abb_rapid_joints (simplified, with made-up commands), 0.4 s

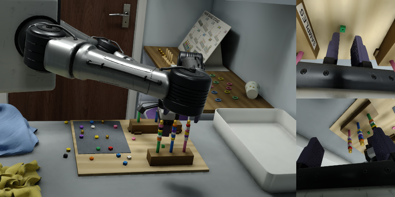R joints 84 45 -93 110 83 -85 20, 491 -200 247, 0 0 -100, -70 71 -1, 94. L joints 60 9 -83 72 61 -84 45, 535 -16 80, 0 0 -100, 33 95 0, 25. Torso joints 409. Base. Camera -179 -1295 831, 41 82 -39, 91 -40 11
T_ROB_R: MoveAbsJ [83.7,45.2,-92.9,109.5,83.0,-84.6,20.1], v10, fine, tool0;
T_ROB_R: g_MoveTo 94.0;
T_ROB_L: MoveAbsJ [60.4,8.6,-82.9,72.4,61.4,-83.7,44.5], v10, fine, tool0;
T_ROB_L: g_MoveTo 24.7;
Set_torso [409.1];
Set_base [0.0,0.0,0.0];

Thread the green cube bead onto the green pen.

T_ROB_L: MoveAbsJ [59.8,6.9,-82.9,69.4,60.6,-82.6,44.9], v40, fine, tool0;
Set_base [0.0,-0.1,0.0];
